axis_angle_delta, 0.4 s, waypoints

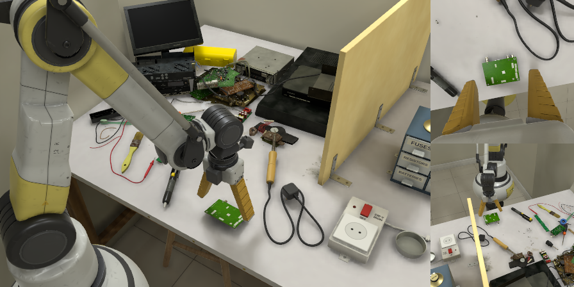R 169 -380 810, 0 0 -100, -73 -68 0, 111. Camera -512 -256 1635, 74 -12 -66, -20 -98 -4

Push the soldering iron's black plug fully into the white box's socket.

position: 1.0 -4.8 4.3; rotation: -0.01 -0.01 1.00 16.2; gripper: 8.1
